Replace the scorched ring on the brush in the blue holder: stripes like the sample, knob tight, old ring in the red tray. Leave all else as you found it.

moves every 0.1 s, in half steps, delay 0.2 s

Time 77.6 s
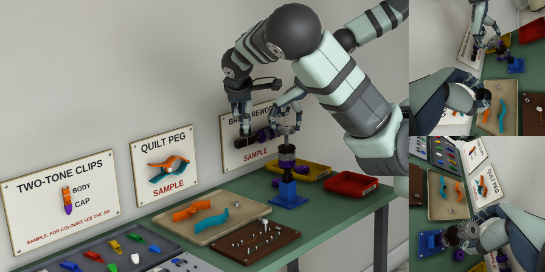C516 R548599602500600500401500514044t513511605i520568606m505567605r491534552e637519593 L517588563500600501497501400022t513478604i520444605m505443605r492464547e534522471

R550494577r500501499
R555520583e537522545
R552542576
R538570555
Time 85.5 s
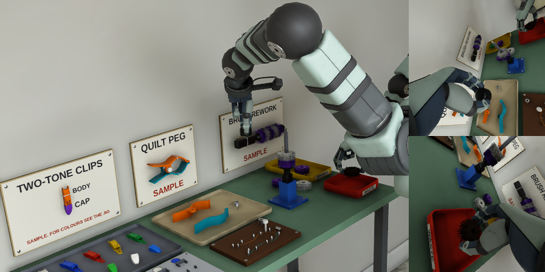C516 R596644617500600500402500519044t513510605i520566605m505566605r492534550e667542619 L517588563500600501497501400022t513478604i520444605m505443605r492464547e534522471

Lt501491498i499505499m500505498
Rt500499500i500502500m500502500
Rt500499500
Rt500496500i500504500m500504500
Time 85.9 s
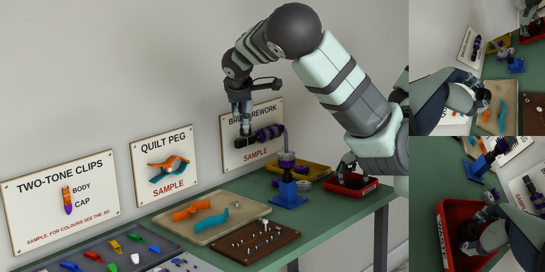C516 R597652617500600500402500519046t512508605i520567605m505567605r492534550e664548623 L517588563500600501497501400022t513478604i520444605m505443605r492464547e534522471

Rt500495500i500506500m500506500r500500502
Rt500497500r500499503
Rr500499504
R501490498
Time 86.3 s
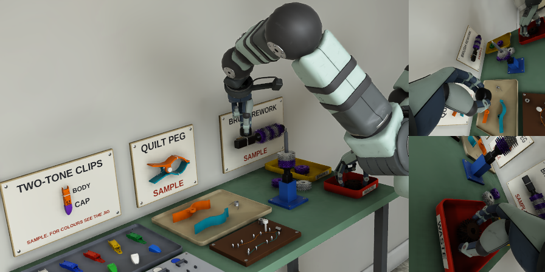C516 R597652617500600500402500519055t512505605i520572606m505572606r492534551e665548623 L517588563500600501497501400022t513478604i520444605m505443605r492464547e534522471

R501466498r500500502
R494444506500502500500
R479438524500504500500
R463450545500508500500
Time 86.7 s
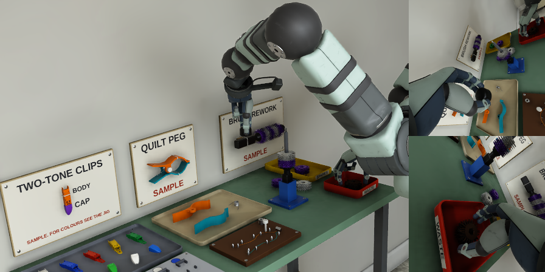C516 R597649617500600500402500519057t512504605i520574605m505574605r492533554e665546622 L517588563500600501497501400022t513478604i520444605m505443605r492464547e534522471

R445476567500512500500
R435498582500514500500
R430506586500514500500
R430504586502512501500
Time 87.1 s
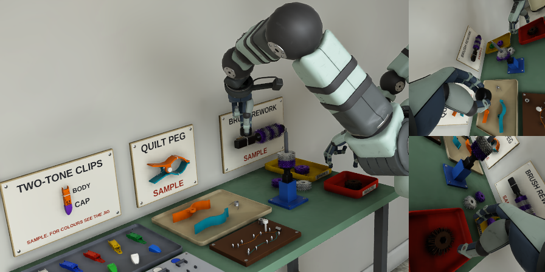C516 R588639628500600500403500525057t512504605i520574605m505574605r492534555e658540619 L517588563500600501497501400022t513478604i520444605m505443605r492464547e534522471

R431504584502512501500e438536514
R439504577502512501500
R451504561502512501500
R468502541502508501500
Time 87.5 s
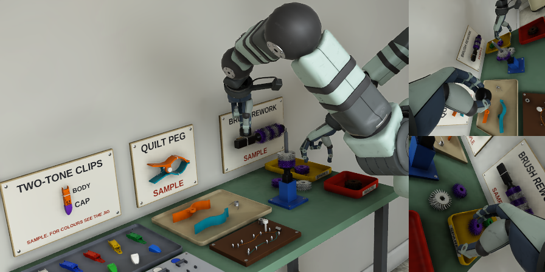C516 R574641644500600500406500533057t512504605i520574605m505574605r492534555e648544621 L517588563500600501497501400022t513478604i520444605m505443605r492464547e534522471

R485498519
hold
R504498498
hold
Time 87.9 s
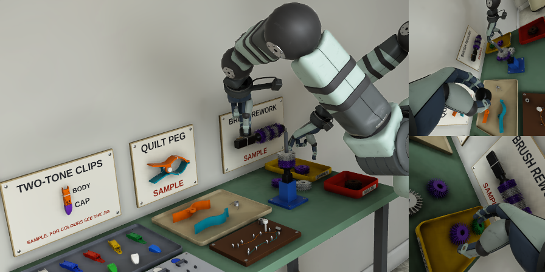C516 R567641653500600500408500538057t512504605i520574605m505574605r492534555e641549621 L517588563500600501497501400022t513478604i520444605m505443605r492464547e534522471

hold
R500512500
R500524500
R500536500
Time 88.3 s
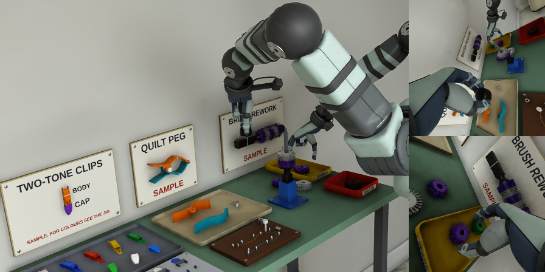C516 R567641653500600500408500538057t512504605i520574605m505574605r492534555e641549621 L517588563500600501497501400022t513478604i520444605m505443605r492464547e534522471

R498538499t500501500i500499500m500498500
R501536498t500505500i500495500m500495500
R501526498t500508500i500492500m500491500
R501512498t500510500i500490500m500495500
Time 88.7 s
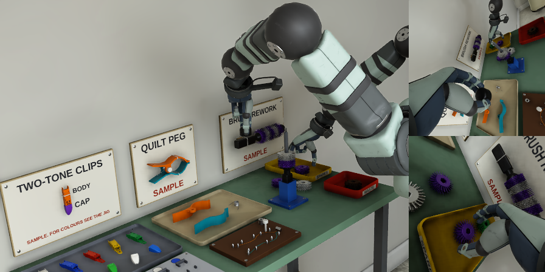C516 R566648653500600500408500538057t512504605i520574605m505574605r492534555e639553623 L517588563500600501497501400022t513478604i520444605m505443605r492464547e534522471

Rt500504500i500495500m500495500
Rt501500500i499500500m500499500
Rt501505499i499499499m500497499r500500499
Rr500500498 Lt502490498
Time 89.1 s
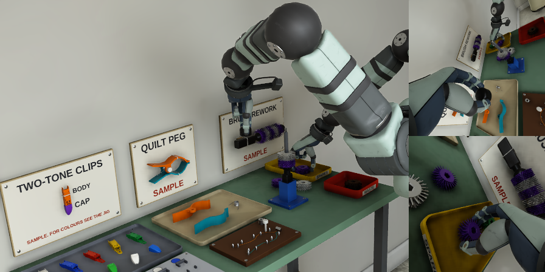C516 R566652653500600500408500538044t512510605i521567606m505568606r492534555e638556623 L517588563500600501497501400022t513478604i520444605m505443605r492464547e534522471

R503488499t500507499i500497499m500497499
R501472496m500496500r500500498
R497442483500502500500r500500498
R491418467i500497500r500500498
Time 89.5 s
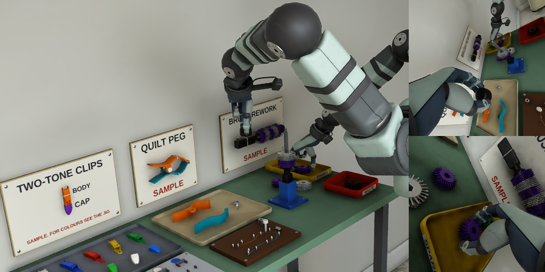C516 R566651653500600500408500538044t513510604i520567605m505567605r492534553e638555623 L517588563500600501497501400022t514478604i520444605m505443605r492464547e534522471

R484404456500504500500t499506500m500496499r500500498
R483404450
R481402446500504500500e507442464
R481402446500504500500m500497499r500501499
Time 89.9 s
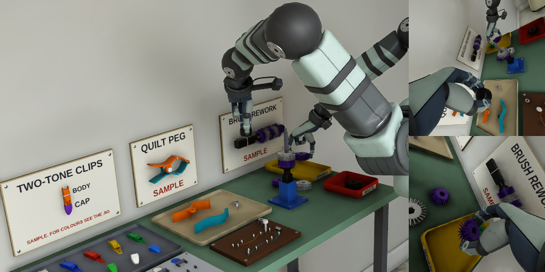C516 R565636648500600500408500540043t513510604i520567605m505567606r492534551e640544619 L517588563500600501497501400022t514478604i520444606m505443605r492464547e534522471

R483402447 Lt500491498m500504499
R483402447500504500500
R482404444
R480406441498504499500
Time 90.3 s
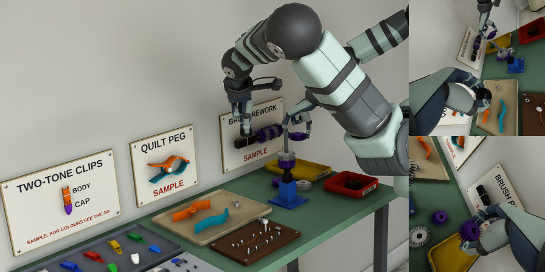C516 R560616637500600501409500542043t512510604i520566605m505567605r492534550e642532610 L517588563500600501497501400022t514478604i520444606m505443605r492464547e534522471

R476420428
R472438416500504500500
R467462406
R467480403500502500500
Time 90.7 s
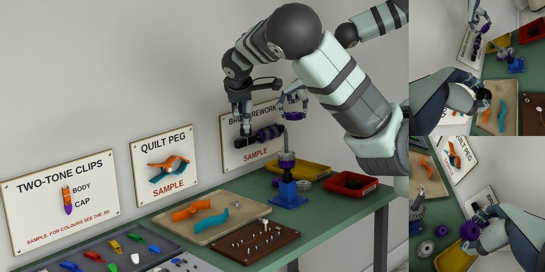C516 R556598625500600500411500545043t512510604i520566605m505567605r492535550e643522600 L517588563500600501497501400022t514478604i520444606m505443605r492464547e534522471

R472494416500502500500
R481500439
R491498470499502502500 Lt499491498
R499498490
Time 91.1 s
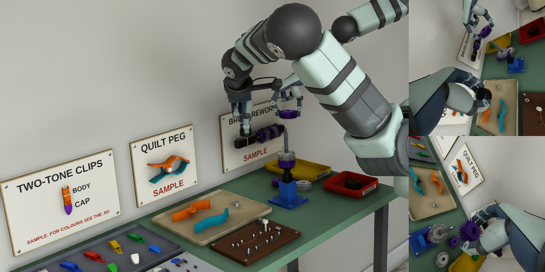C516 R549593606501600500411500547043t512510604i520566605m505567605r492535550e637517589 L517588563500600501497501400022t514478604i520444606m505443605r492464547e534522471

hold
hold
Rt501506499
hold
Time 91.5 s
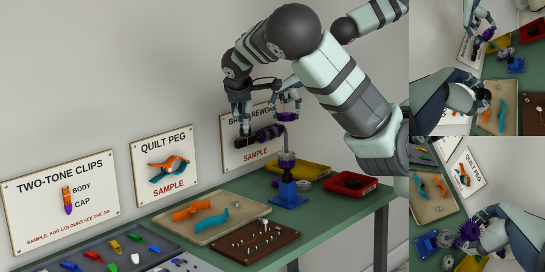C516 R548593602500600500412500547043t512510604i520566605m505567605r492535550e635516587 L517588563500600501497501400022t513478604i520444606m505443605r492464547e534522471

R502508501500498500500
R499526502500494500500
R499538502500492500500
R502538501
R503534499e486516517
